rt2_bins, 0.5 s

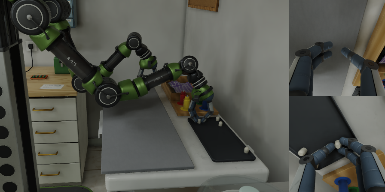R 716 -186 23, 0 0 -100, -87 50 0, 7, tips 0 -13 146, 12 14 147, -12 8 147. L 530 122 80, 0 0 -100, 100 1 0, 19, tips 0 18 145, 12 -17 146, -12 -17 146. Base. Camera 342 -1245 513, 12 93 -34, 99 -12 2

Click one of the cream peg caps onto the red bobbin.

0 128 128 128 128 128 128 255 128 138 124 128 119 125 128 124 125 128 128 128 128 128 128 216 128 128 128 128 128 128 128 128 128 128 128 128
